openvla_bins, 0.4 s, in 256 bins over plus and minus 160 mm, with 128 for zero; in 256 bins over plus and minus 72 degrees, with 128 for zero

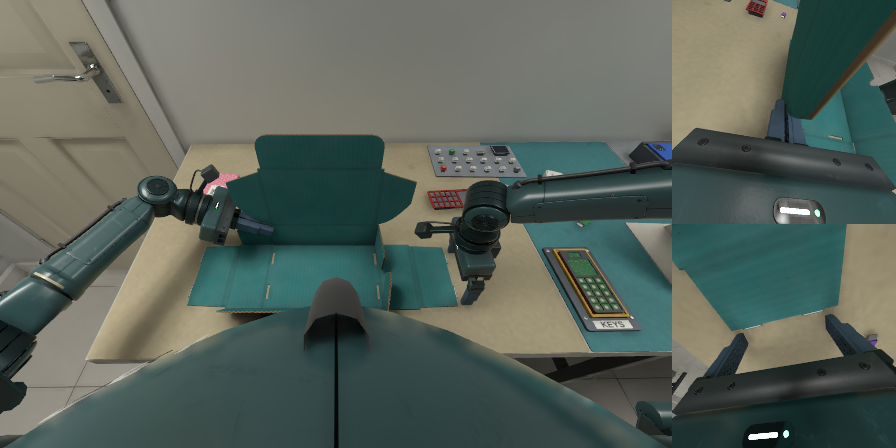R 257 101 584, 15 61 78, 3 -79 62, 109. L -144 9 596, 90 29 34, 0 76 -65, 2. Base. Head 0 52. Camera 536, 0 -62 -79

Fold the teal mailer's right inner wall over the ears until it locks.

119 124 127 128 128 127 253 128 128 128 128 128 128 1 128 128 128 128 128
